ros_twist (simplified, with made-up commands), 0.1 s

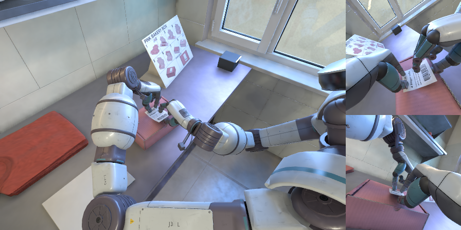R 672 110 108, 71 1 -71, 70 -19 69, 10, tips 23 35 154, 24 76 154, 9 55 82. L 750 107 96, -2 -3 -100, -16 99 -3, 7, tips 21 -38 153, 23 -77 155, 8 -54 93. Camera 237 505 738, 47 -49 -73, -69 -72 4

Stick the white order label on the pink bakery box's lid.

right_twist: {linear: {x: 0.000, y: 0.000, z: 0.000}, angular: {x: 0.00, y: 0.00, z: 0.00}}
right_gripper: {position: 0.005}
right_thumb: {thumb_x: 0.005, thumb_y: 0.017, thumb_z: 0.000}
right_index: {index_x: 0.000, index_y: 0.000, index_z: 0.000}
right_middle: {middle_x: 0.000, middle_y: 0.000, middle_z: 0.000}
left_twist: {linear: {x: 0.000, y: -0.001, z: 0.000}, angular: {x: 0.00, y: 0.00, z: 0.00}}
left_gripper: {position: 0.009}
left_thumb: {thumb_x: 0.000, thumb_y: 0.000, thumb_z: 0.000}
left_index: {index_x: 0.000, index_y: 0.000, index_z: 0.000}
left_middle: {middle_x: 0.000, middle_y: 0.000, middle_z: 0.000}
